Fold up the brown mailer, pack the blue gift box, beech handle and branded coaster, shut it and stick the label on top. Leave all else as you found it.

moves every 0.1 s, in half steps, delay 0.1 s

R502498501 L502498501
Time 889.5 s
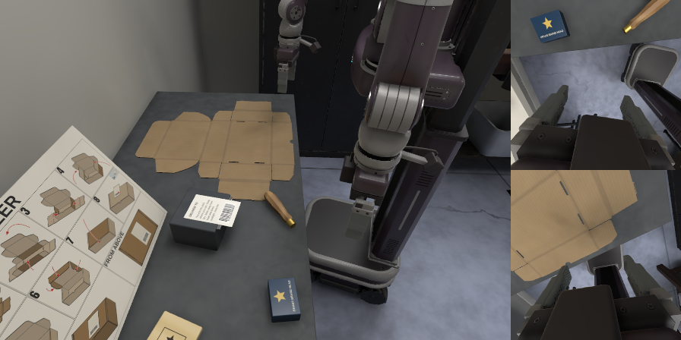C541 R527614491500600500533500594094e558496500 L549612344500600500533501594094e562494377

B500502505
B499506519
B497510537
B495514551
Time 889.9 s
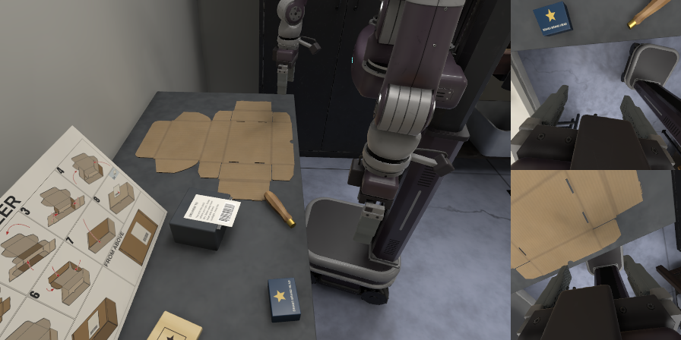C541 R526614486500600500529500596094e557496498 L553612340500600499530501596094e564494375

B495517560
B495518562
B495517558
B496514548
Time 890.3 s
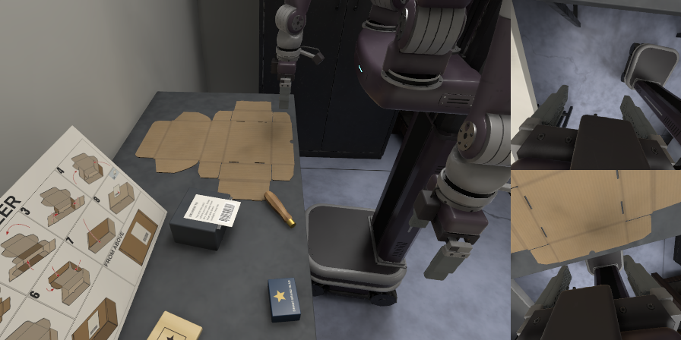C541 R524614462500600500512500599094e552496481 L577613324500600500512500599094e580495361

B497509534
R499500506 B499504516
hold
hold
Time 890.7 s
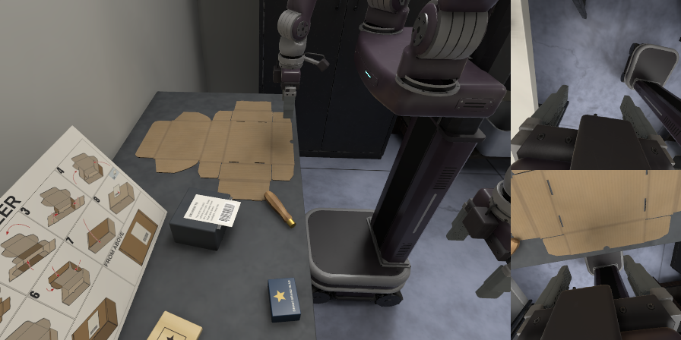C541 R525614452500600500503500600094e551496470 L590612318500600500504500600094e592494354

hold
hold
hold
hold
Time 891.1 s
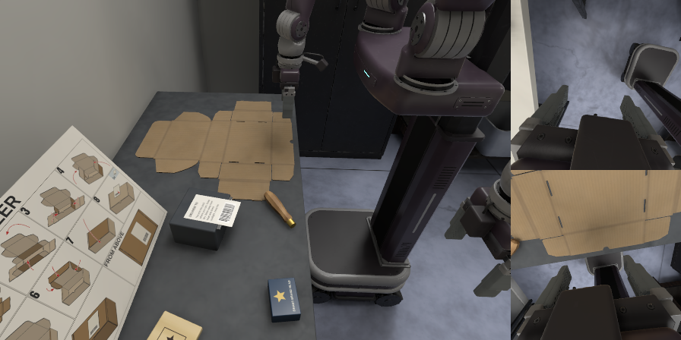C541 R524614452500600500503500600094e551496470 L589612318500600500504500600094e591494354

hold
R485504519498500499460 L465504533499500502460
R469510534498500499460 L429510560501500503460
R461512542496500498468 L415510571501500503468
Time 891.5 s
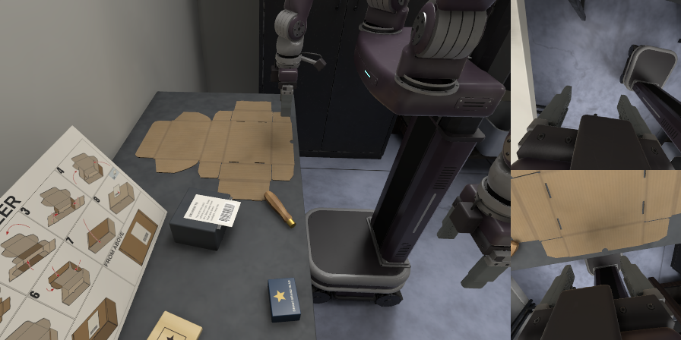C541 R522615454500600500503500600067e550497471 L584613322499600500504500600067e590494355

R461512542 L416510570501500503500
R462510540497500501500 L418512570503500503500
R465510539497500501500 L419512569505500504500
R464510541497500501500 L420512571
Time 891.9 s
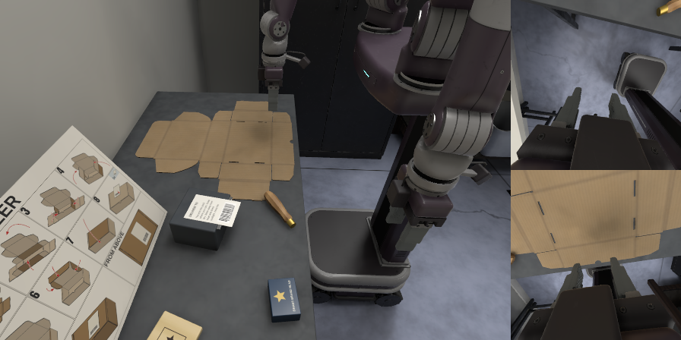C541 R513618463501600497503503600050e544500477 L565616337498600501504499600050e577493360

R464510541497502501500 L419512569503500503500
R464512541497502501500 L418512570505500502500
R464510541497500501500 L418510570505502502500
R466510542497500501500 L416510570505502502500
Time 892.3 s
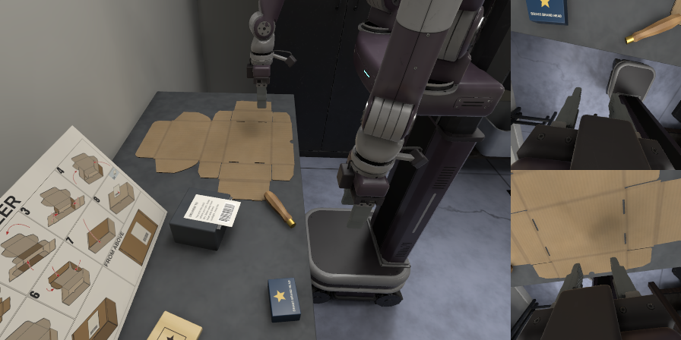C541 R505620472502600495504505600050e538503484 L547619352498600503504497600050e563495366

R467510540497500501500 L419512569505500502500
R465510539497500501500 L419510569506500501500
R464512541497500501500 L417510568506500501500
R464512541497502503500 L416510570
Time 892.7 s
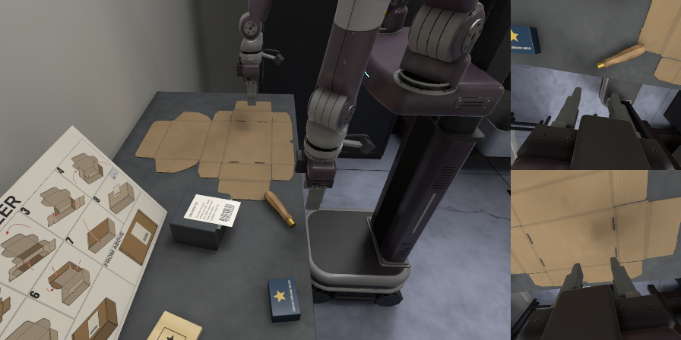C541 R497623480502600492504508600050e534508490 L529622367498600506504494600050e550498375

R465512539497502503500 L416510570504500500500
R467514540497500503500 L416510570504500500500
R467514540497500503500 L417512568506500501500
R466516537 L417514568506500501500
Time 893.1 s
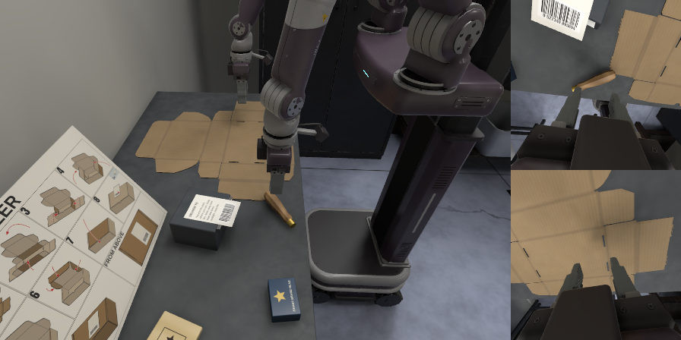C541 R489626489500599489504511599050e529513497 L510625382499600509504491600050e538503385

R466518537497500501500 L417516568504500500500
R468522536 L417520568503500499500
R468526536 L419526569
R472530533501500503500 L420532565504500502500
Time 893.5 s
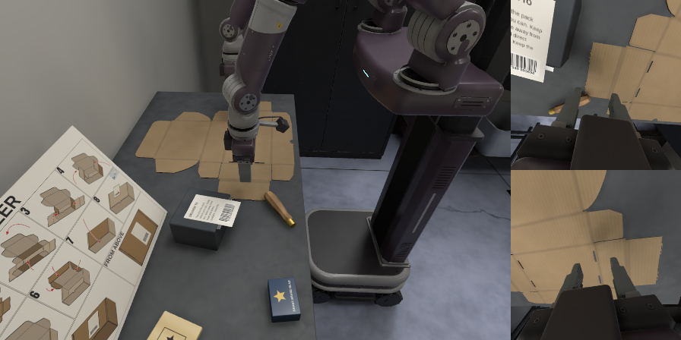C541 R481631497500599487504513599050e526520503 L492630397501599511504489599050e528511395

R473532532 L421536563
R473534530 L423540564
R477536527 L426542561
R481530522 L440536550
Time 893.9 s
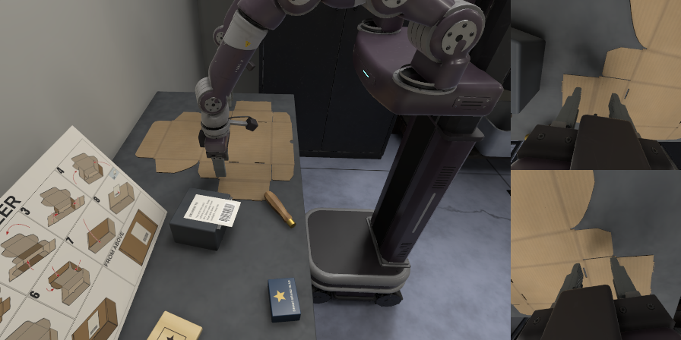C541 R474639504500599487504512599050e522530507 L475638411502599512504488599050e520525404

R486520516 L458526536
R494508508 L478512519
hold
hold
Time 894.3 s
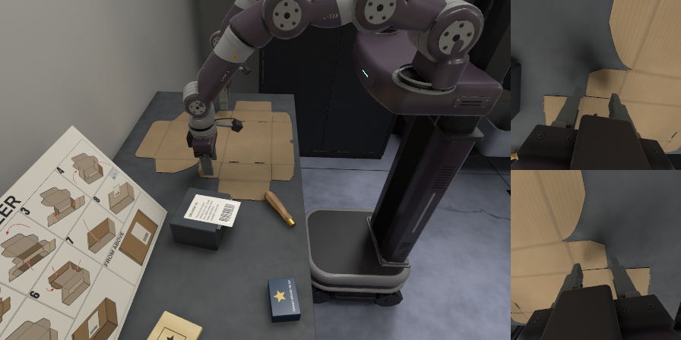C541 R471643507500599488504512599050e521537509 L467643417501599512504488599050e517537409

hold
hold
hold
R501498498
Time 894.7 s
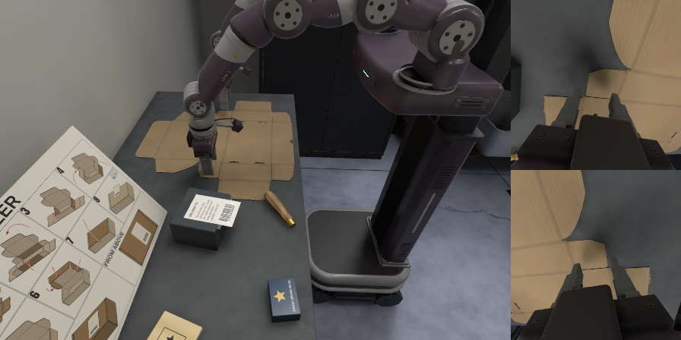C541 R471643507500599488504512599050e521537509 L467643417501599512504487599050e517537409

hold
R503496499
hold
hold
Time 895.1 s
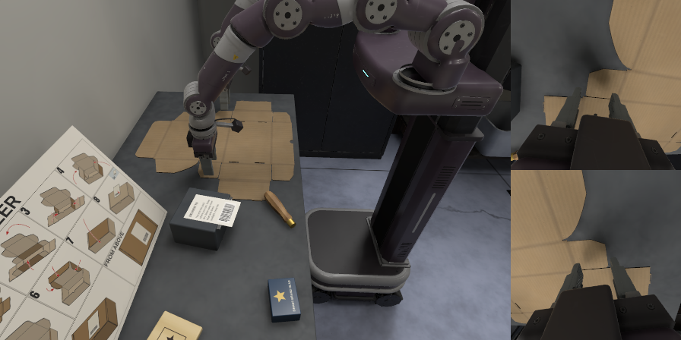C541 R471642506500599488504512599050e521537509 L467643417500599513504487599050e517537409

hold
R502520501 L499520506
R501540503 L497542512
R500538500 L499538513
R500522496 L502524510
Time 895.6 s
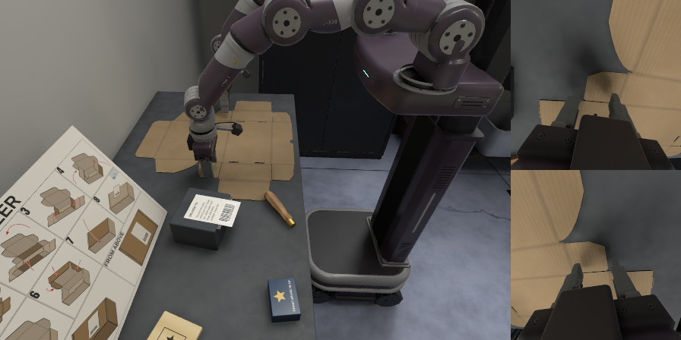C541 R471647507500599488504512599050e521542509 L467648419501599512504488599050e516542410

R503508488 L504510511
R503502484 L502500514
R502496486 L501496512
R500488491 L501488507
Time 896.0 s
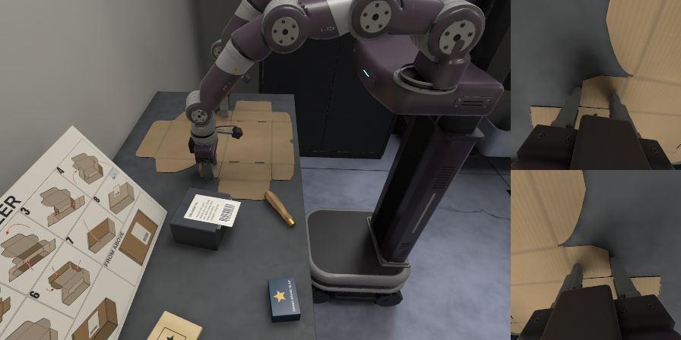C541 R471650505499599489504512599051e520544508 L467651421500599512504488599051e516545412

R501478492 L503476508
R502470490 L505470509
R503468488 L504468511
R502468486 L504468515
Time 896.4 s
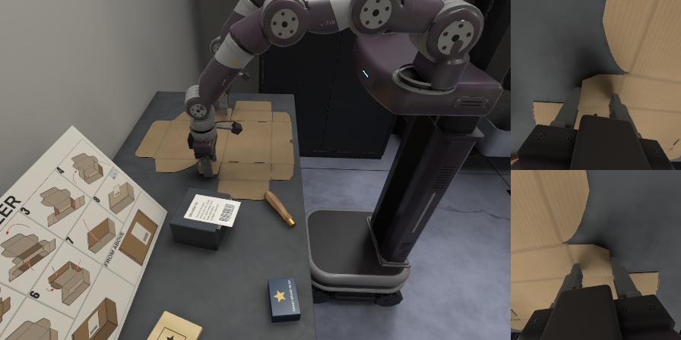C541 R471646505499599489504511599052e520540508 L466647421500599511504489599051e516541412

R501468483 L503468517
R500470480 L503470519
R501472478 L504472521
R502474481 L503474519
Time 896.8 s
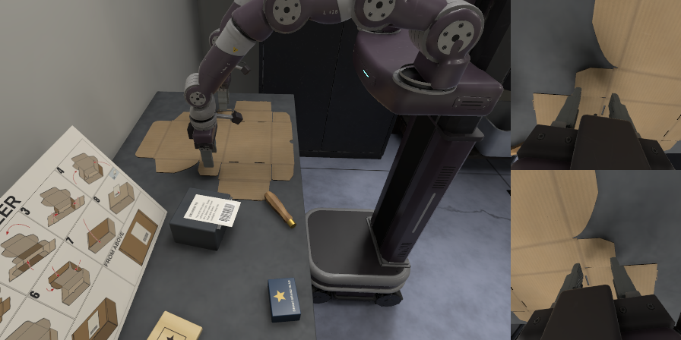C541 R471639501499599488504512599050e521535506 L467641424500599512504488599050e517535414

R502482505493500501500 L502484495504500500500
R504500530487500501500 L501500470512500499500
R504538539485500500500 L499538462515500500500
R503568532487500501500 L500568467513500499500
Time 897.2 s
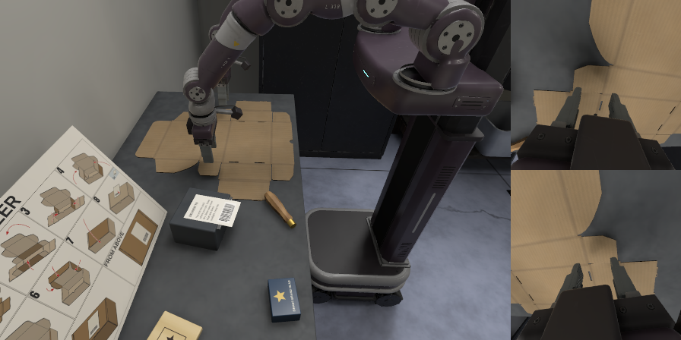C541 R471638504499598482504518598050e521536511 L467639422501598518504482598050e517536409

R503550519 L500550480
R503516508 L501516492502500501500
hold
hold
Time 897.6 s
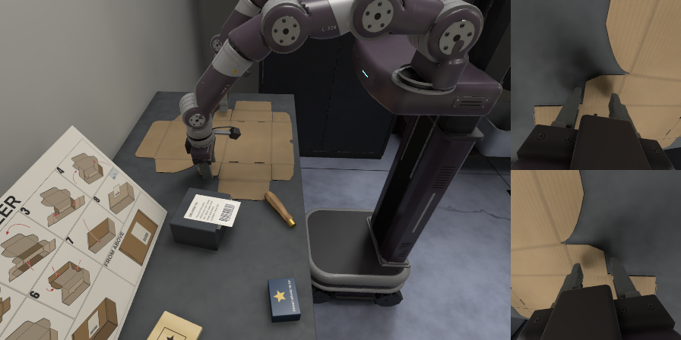C541 R471646507499597477504523597050e521542513 L466648419501598522504478597050e516543407

hold
hold
R499488497511500500500 L502488501488500501500
R501480498521500498500 L504480502479500502500
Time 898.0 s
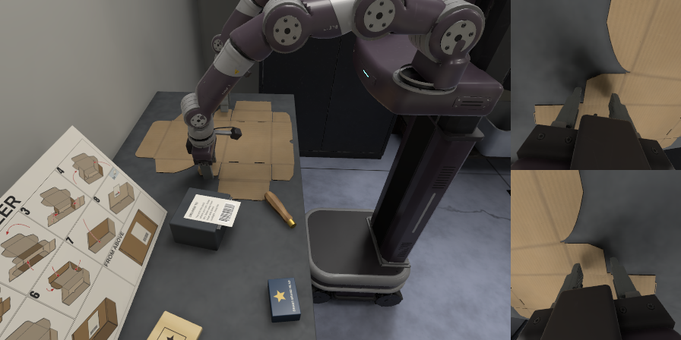C541 R471646507499597477504523597050e521542513 L466648419501598522504478597050e516543407

R502498501516500498500 L504498502484500502500
R503524499 L502522501
R502530496 L501528503
R501520494 L501522507
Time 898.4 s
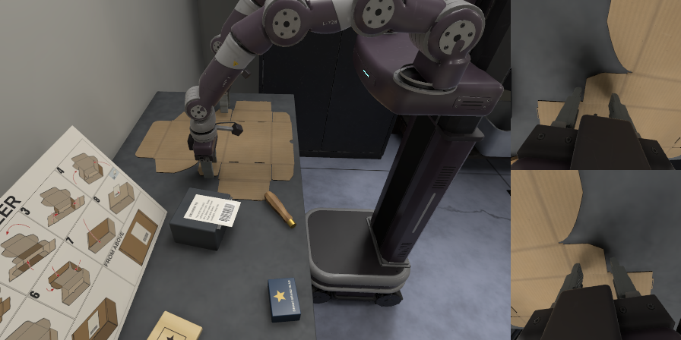C541 R471647507500599487504513599050e520542510 L467648419500599512504488599050e516542410

R500508489 L503510512
R502502486 L502500514
R501496487 L502494510
R501488492 L502486505
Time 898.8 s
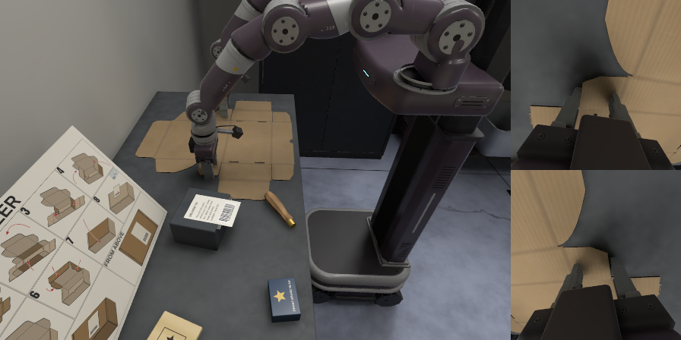C541 R471650505500599488504512599050e520545508 L467651421500599511504489599051e516545412

R501478492 L502478505
R501472492 L502472505
R502468490 L503468508
R502466490 L502466510
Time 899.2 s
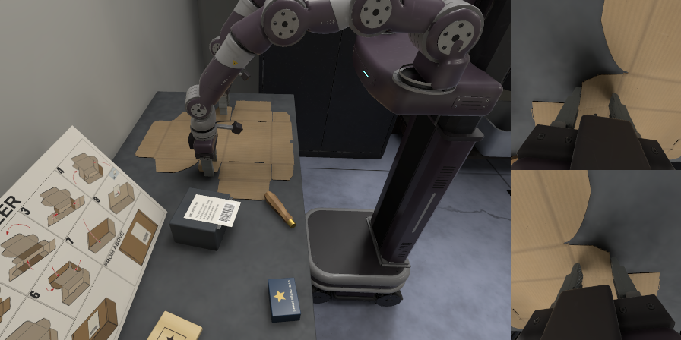C541 R471645504500599488504512599050e521539507 L467646422500599511504489599050e516539413

R501466487 L503466512
R500468485 L504468515
R502470481 L503472519
R502476481 L503474517503500499500
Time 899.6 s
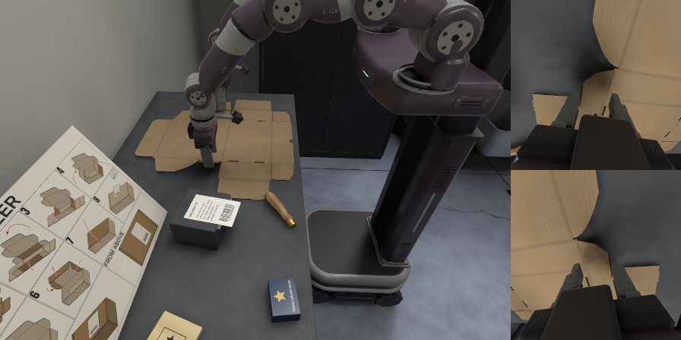C541 R470639501500599488504512599050e521535506 L467640424500599512504488599050e517535414

R500484504495500502500 L502484495507500499500
R504500530488500501500 L501500470512500499500
R504538539487500501500 L499538462513500499500
R505568533487500501500 L500568467513500499500
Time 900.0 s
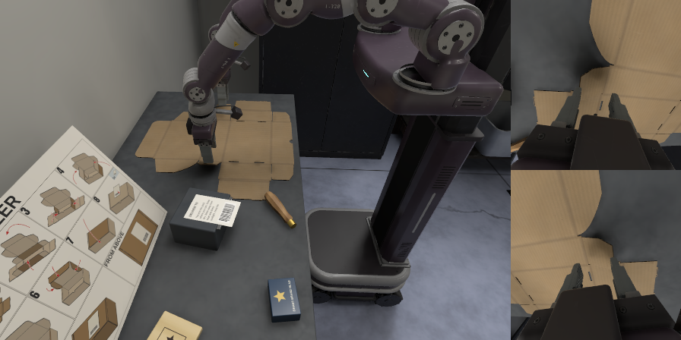C541 R471637504499598482504518598050e521536510 L467639422501598518504482598050e517536409

R503552519491500500500 L502552481
hold
L503498499
hold
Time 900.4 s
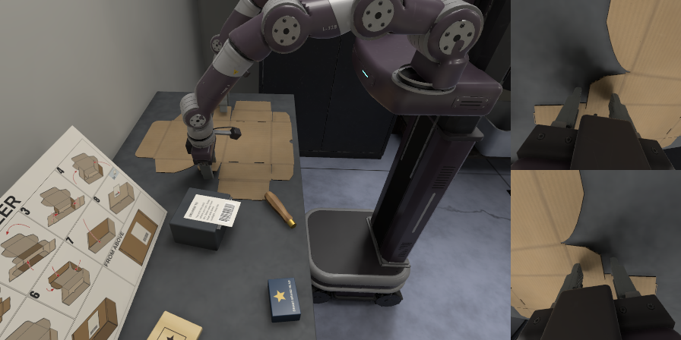C541 R470646507499597477504523597050e521543513 L466648419502597522504478597050e516543407

hold
hold
R499498487
R500494476 L502498501
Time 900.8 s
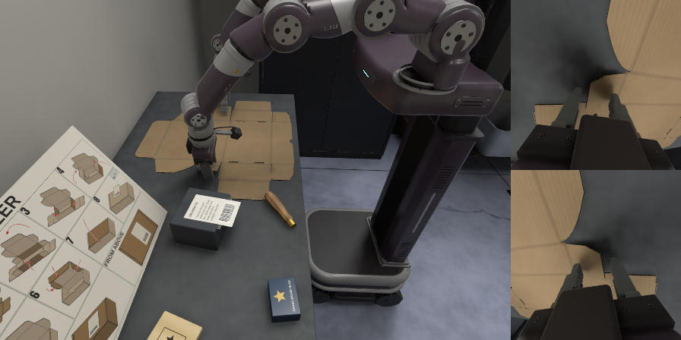C541 R471646507499597477504523597050e521543513 L467648419501598522504478597050e516543407

R502482477 L503494512
R502470481 L501490527
R500466480 L502474529
R501470478 L504460530
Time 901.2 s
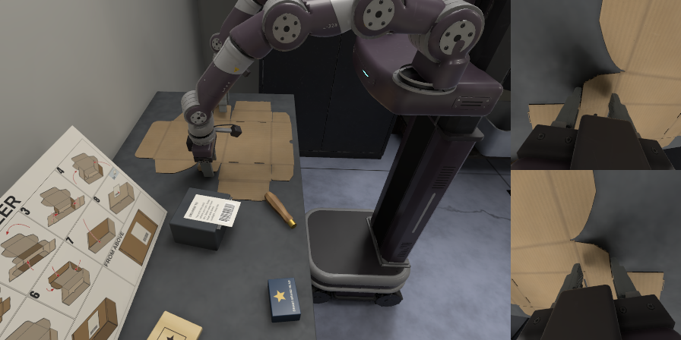C541 R470642502499597478504522597050e521538510 L466646422501598522504478597050e516540409

R502474477 L505460533
R500476471 L505466537
R499486462 L505480542
R501496454 L504494546
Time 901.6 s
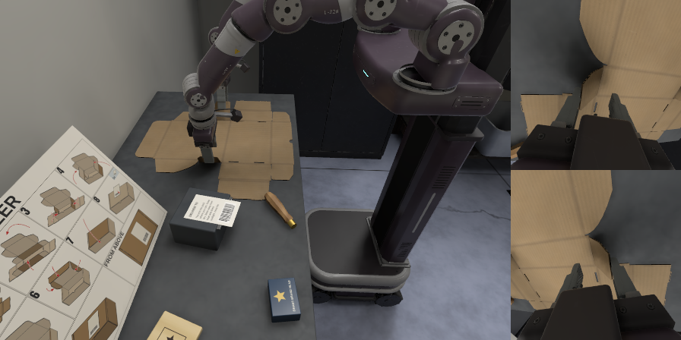C541 R470637497499597478504522597050e521535507 L467639429501598522504478598050e517535413

R500506447 L503506552
R500512447 L504512554
R501522450 L505520548
R500530456 L503528541
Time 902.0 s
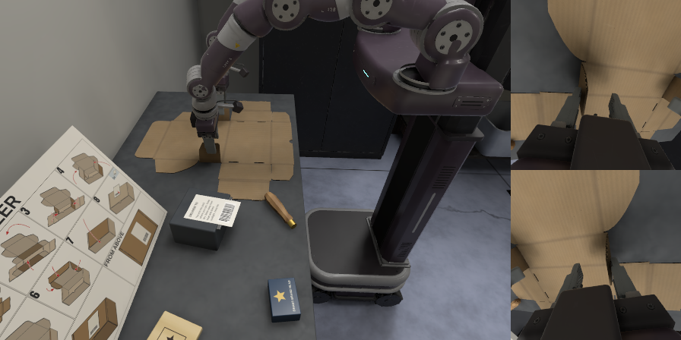C541 R470638486499598478504522597050e521536500 L467640440501598522504478598050e517536420

R501534468 L503534532
R503534479 L504534521
R502522490 L504522511
R502506496 L503506503
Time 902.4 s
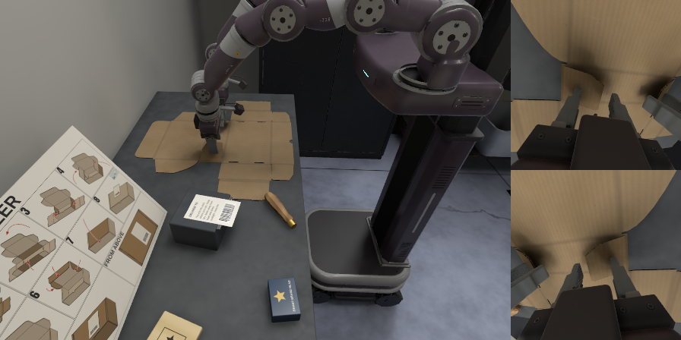C541 R469646479499597478504522597050e520544496 L468647447501598522504478597050e517545424

hold
hold
hold
R501476512504500500500 L501476487497500501500
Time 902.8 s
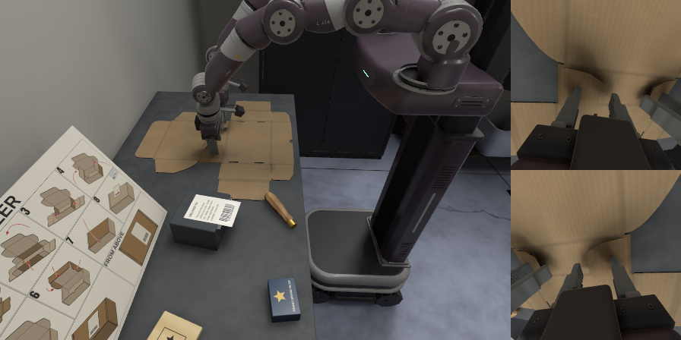C541 R469647479499597477504523597050e520544496 L468648448501598522504478597050e518545424

R500456524507500499500 L502456472493500501500
R502456540509500500500 L503456455491500500500
R511464553509500500500 L507464446491500500500
R544476548 L541476448
